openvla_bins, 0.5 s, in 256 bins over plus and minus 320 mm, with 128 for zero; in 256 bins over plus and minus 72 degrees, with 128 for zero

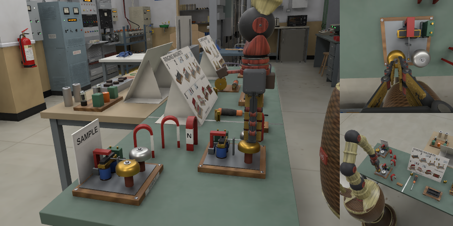R 216 57 775, 5 95 30, 28 -31 91, 7. Base. Camera 400, -5 -95 -31

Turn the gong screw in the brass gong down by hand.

126 129 126 132 207 154 0 128 128 128
